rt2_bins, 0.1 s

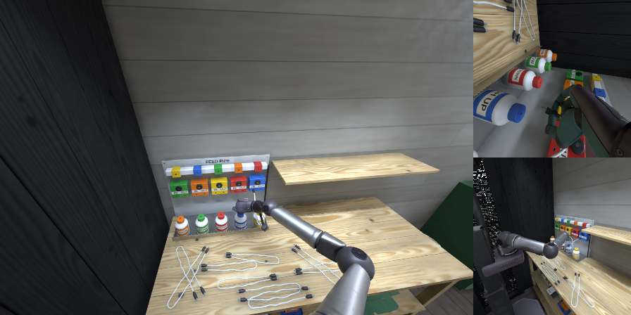R 722 28 222, 81 4 -58, -3 100 2, 0, tips 18 38 105, 18 60 107, 6 45 62, -10 43 56, -22 42 51. Base. Camera 33 140 929, 87 -11 -47, -13 -99 0

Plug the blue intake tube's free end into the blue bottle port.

0 133 127 122 128 126 127 255 128 128 128 128 128 128 128 128 128 128 128 128 128 128 128 128 128 128
